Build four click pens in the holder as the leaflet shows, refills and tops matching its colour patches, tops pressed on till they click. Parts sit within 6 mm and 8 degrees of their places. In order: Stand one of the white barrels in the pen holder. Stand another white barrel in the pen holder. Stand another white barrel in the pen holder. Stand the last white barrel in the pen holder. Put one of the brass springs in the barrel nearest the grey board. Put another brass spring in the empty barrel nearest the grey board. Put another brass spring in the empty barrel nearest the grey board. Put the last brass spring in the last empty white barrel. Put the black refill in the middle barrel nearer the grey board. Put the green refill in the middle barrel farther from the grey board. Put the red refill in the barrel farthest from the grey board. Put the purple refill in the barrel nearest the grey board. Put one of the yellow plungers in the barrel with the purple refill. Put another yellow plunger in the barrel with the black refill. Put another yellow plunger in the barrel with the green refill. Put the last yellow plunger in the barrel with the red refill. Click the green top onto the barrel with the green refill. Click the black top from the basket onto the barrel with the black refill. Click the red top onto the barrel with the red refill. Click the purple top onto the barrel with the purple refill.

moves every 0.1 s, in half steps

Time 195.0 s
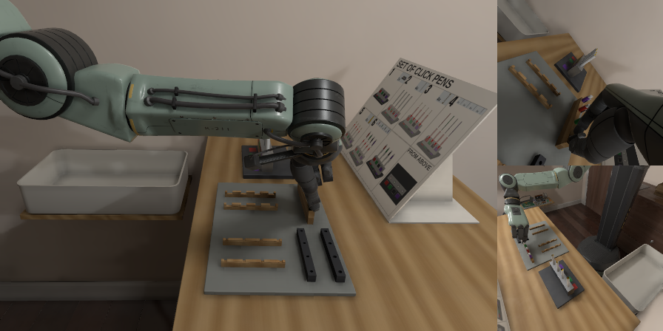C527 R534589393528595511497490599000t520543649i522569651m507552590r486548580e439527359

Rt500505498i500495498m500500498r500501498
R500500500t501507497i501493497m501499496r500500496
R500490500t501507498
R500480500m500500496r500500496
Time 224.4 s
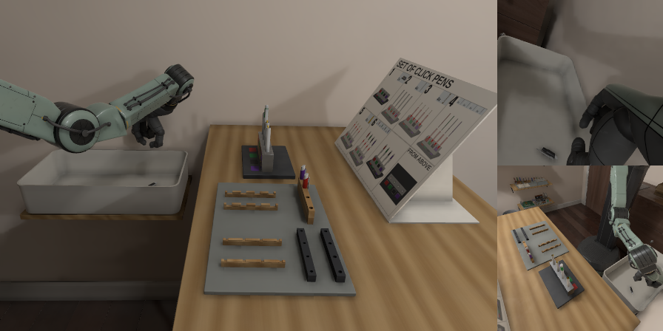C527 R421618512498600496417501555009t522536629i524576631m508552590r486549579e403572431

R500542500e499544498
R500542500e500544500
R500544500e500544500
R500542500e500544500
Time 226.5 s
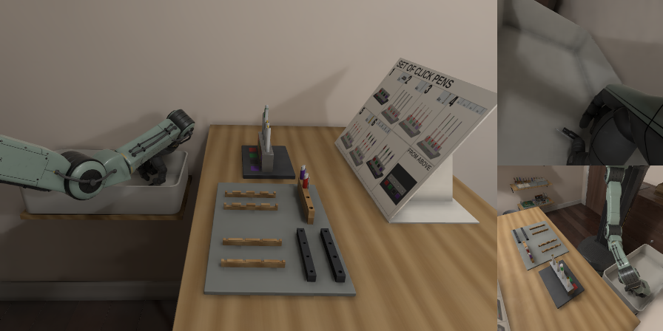C527 R421651512499600497416501555009t522536629i524576631m508552590r486549579e403602431

R500516500
R500516500
R500516500
hold
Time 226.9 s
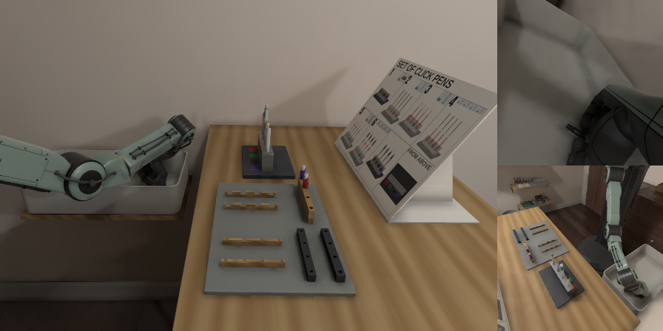C527 R421654512498600497416500554009t522536629i524576631m508552590r486549579e403602430

R500502500
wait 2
Rt500503500i500497500
Rt500504500i500495500
hold
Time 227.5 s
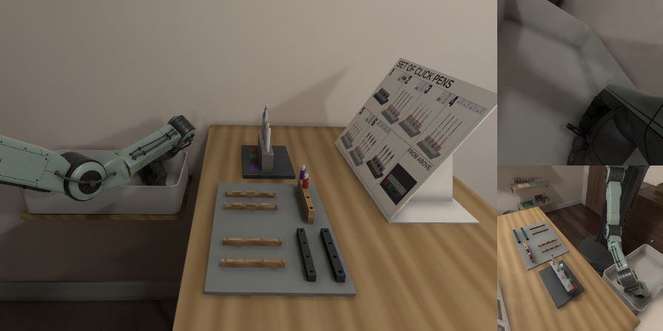C527 R421654512498600497416500554004t523539629i524573630m508552590r486549579e403602430

Rt500502500i501495500
Ri501495500
Rt500502499i501495500
Rt500500499i500500499m500500499
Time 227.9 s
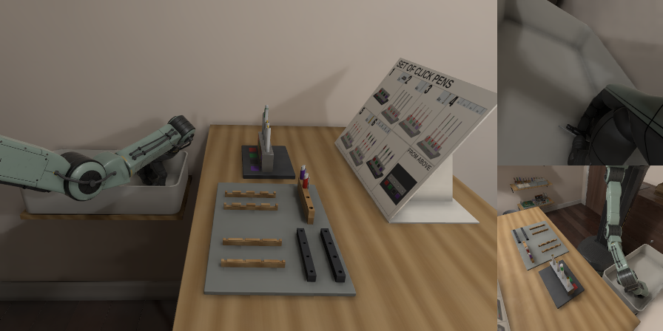C527 R421654512498600497416500554001t522540629i525569631m508552590r486549579e402602430

Rt500502498i500499498m500500497r500500498
Rm500499496r500500496
Rt500504499i500497499m500500496
Rm500500496r500500497
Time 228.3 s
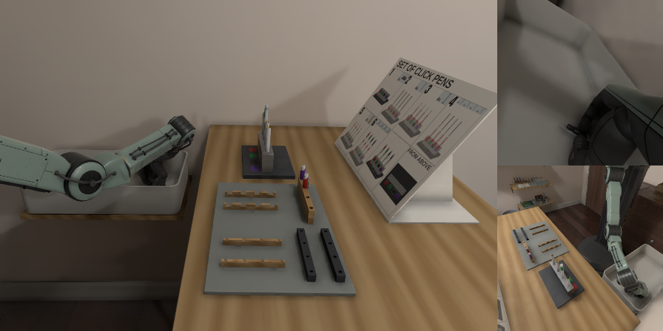C527 R421655512498600497416500554001t522541628i524569630m508552585r486549576e403602430

Rm500500496r500500497
Ri501496499m500500496r500501497
Rm500500497r500501497
Rm500501497
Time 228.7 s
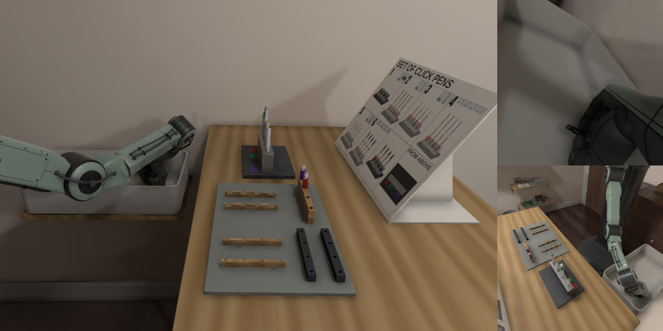C527 R421654512499600497416500554000t522541629i525569630m508552581r486550572e403602430

hold
R500498500
R500490500
R500486500
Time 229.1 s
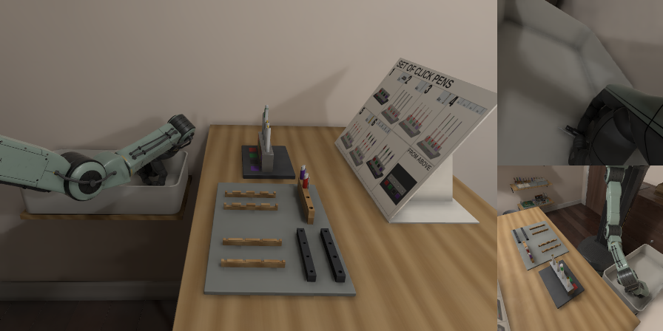C527 R421653512499600497416500554000t522541629i525568630m508553579r486550571e403602430

R500484500
R500484500t500505498i500496498m500500499r500501498
R500484500
R500482500m500501498r500501497
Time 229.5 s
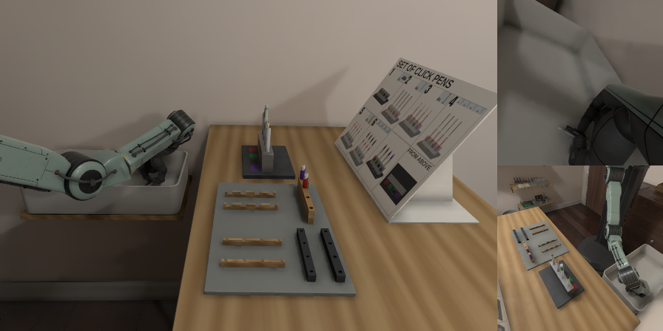C527 R421650512499600497416500554000t522541629i525568630m508553578r486551570e403602431

R500480500
R500476500
R500470500
R500474500
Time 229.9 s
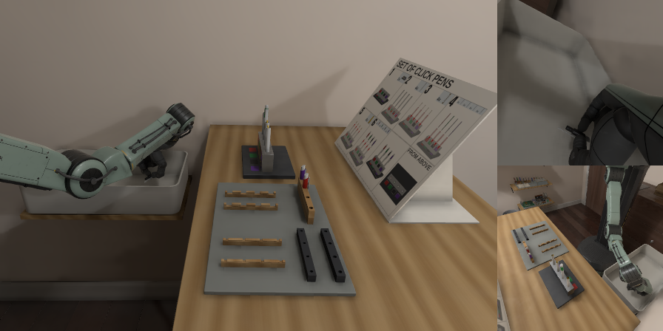C527 R421644512499600497416500554001t522541629i525568630m508554577r486551568e403601431

hold
hold
hold
hold
R501496498
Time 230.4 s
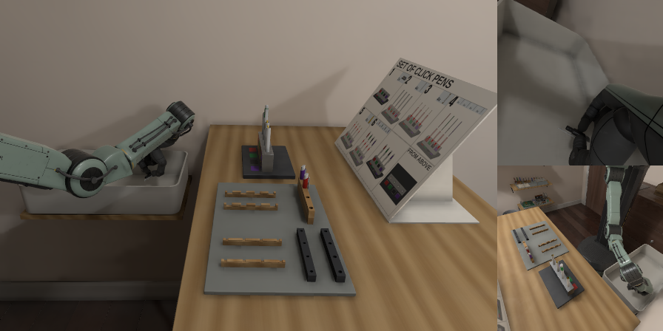C527 R421643512499600497416500554001t522541629i525568630m508554577r486551568e403601431

R501488498e498490499
R500478500e498476499
R500466500e498464499
R500458500e500460500
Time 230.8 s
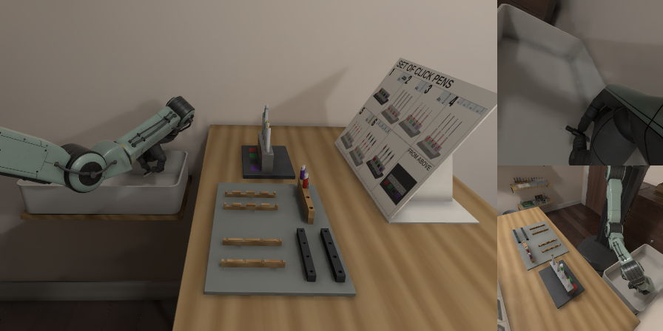C527 R421638512499600497416500554001t522541629i525568630m508554577r486551568e403596431

R500448500e499458502
R500452500e499460502
R500460500e500462500
R500466500e498464499
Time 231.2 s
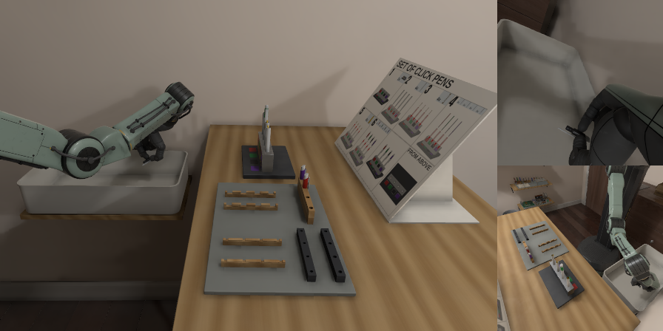C527 R421628512499600497416500554001t522541629i525568630m508554577r486551568e403587432

R500466500e498464499
R500462500e498462499
R501462498e498462499
R501460498e498462499
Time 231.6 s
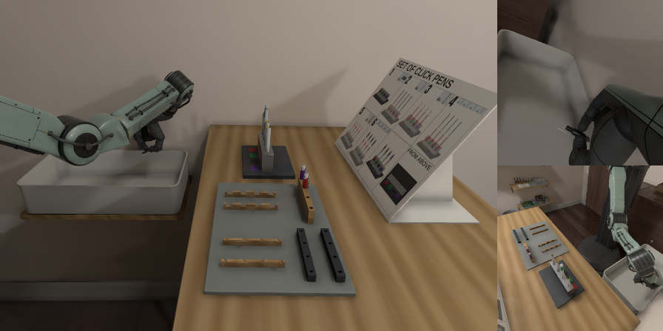C527 R421620512499600497416500554001t522541629i525568630m508554577r486551568e403579431

R500462500e498462499
R500462500e498462499
R500462500e498462499
R500462500e498462499
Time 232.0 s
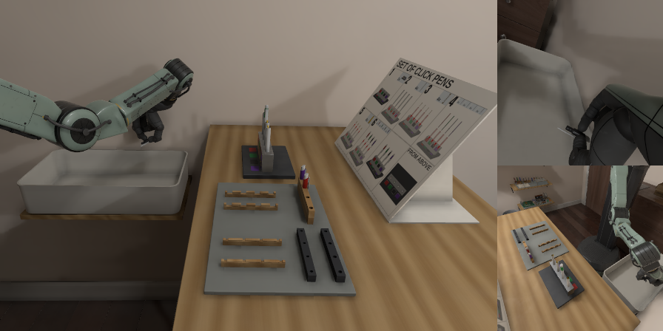C527 R421612512499600497416500554001t522541629i525568630m508554577r486551568e403571431

R500462500e498462499
R500462500e498462499
R500462500e498462499
R500462500e498462499
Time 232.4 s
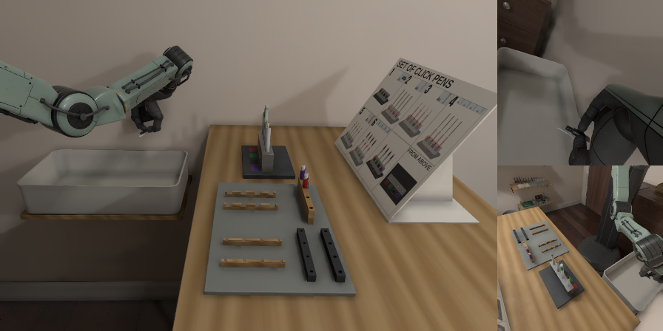C527 R421603512499600497416500554001t522541629i525568630m508554577r486551568e403562431

R500468500e498464499
R500480500e499468498
R500492500
hold
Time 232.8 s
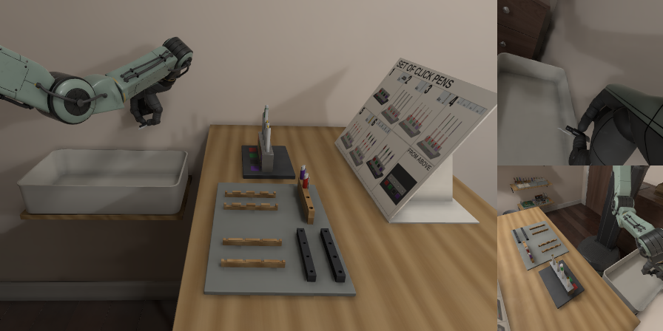C527 R421598512499600497416500554001t522541629i525568630m508554577r486551568e403556431

hold
hold
hold
R521488483508504492500
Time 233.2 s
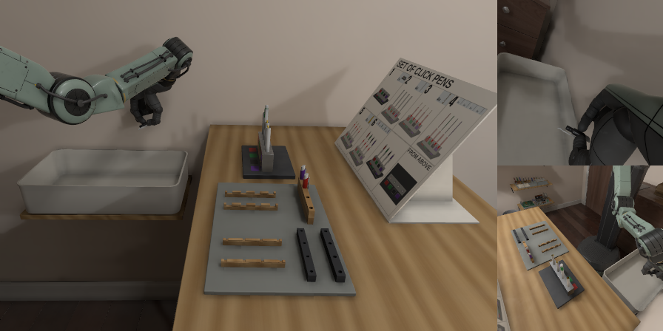C527 R421598512499600498416501555001t522541629i525568630m508554577r486551568e403556431

R546478469517508484500
R561472458520508478500
R565470457521508477500
R565470457523510477500
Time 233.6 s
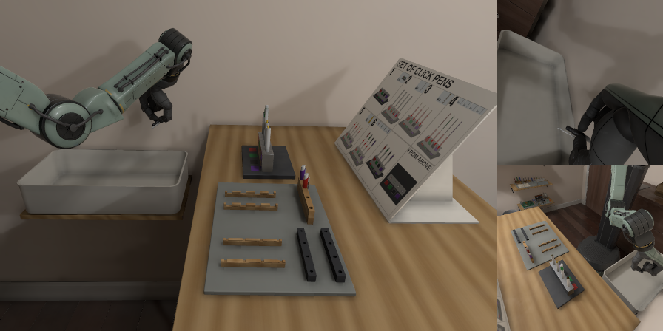C527 R435592504516598513421505561001t522541629i525568630m508554577r486551568e404565421

R565472457523510477500
R568472456523510477500
R567472458523510477500
R567472458521508475500
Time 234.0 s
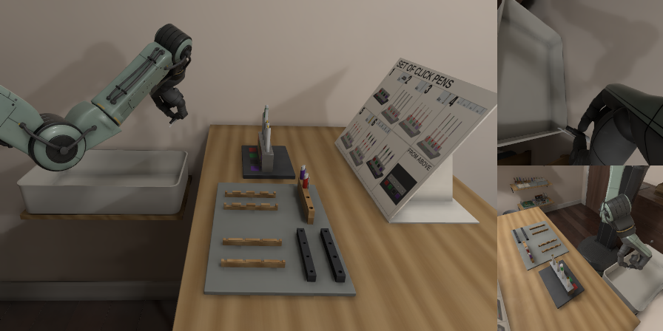C527 R451585495534590528427507568001t522541629i525568630m508554577r486551568e404573411

R567472458521508475500
R567474458523510477500
R567474458523510477500
R567474460523510475500
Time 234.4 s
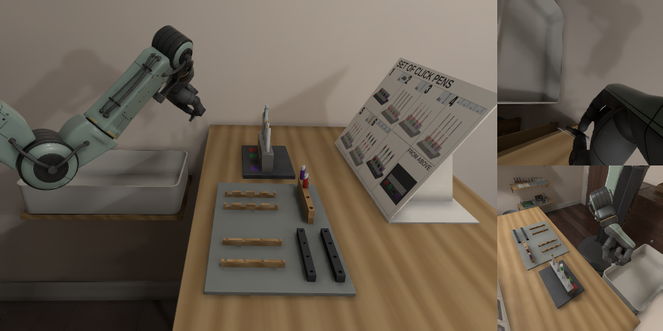C527 R466579486552576540433507574001t522541629i525568630m508554577r486551568e405578401

R567474460523510475500
R567476460523510477500
R567474460523510475500
R567474460523510475500
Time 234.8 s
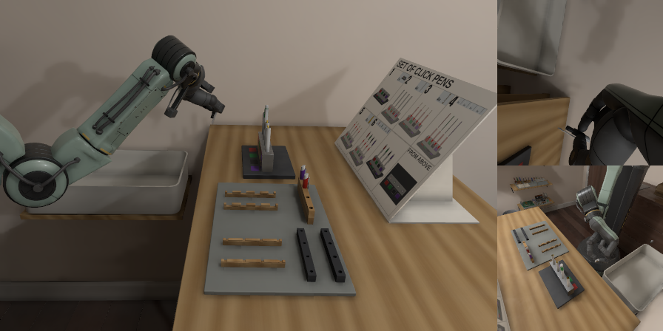C527 R482572478567557547440505580001t522541629i525568630m508554577r486551568e404582392

R567474460523510475500
R567476460523510475500
R568476462525510476500
R569476460525510476500
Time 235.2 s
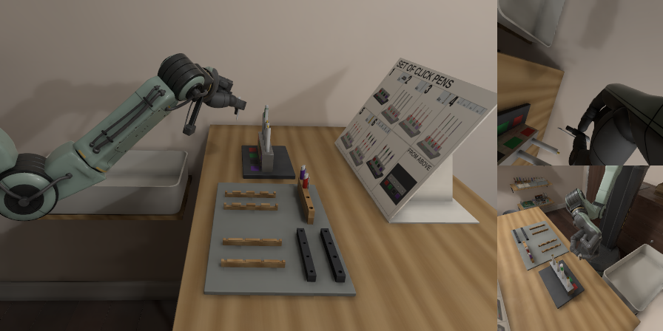C527 R497566469579535550446500584000t522541629i525568630m508554577r486551568e403584385

R567476460523510477500
R566480464523510477500
R563488467521508477500
R548504474515508481500
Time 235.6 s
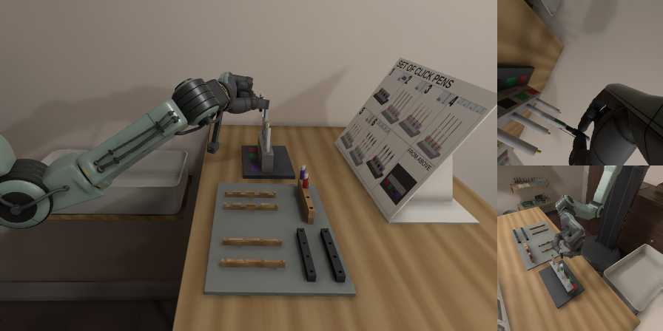C527 R512561461586514549451495587001t522541629i525568630m508554577r486551568e404585380

R532516482511506489500
R515514492506502493500
hold
hold
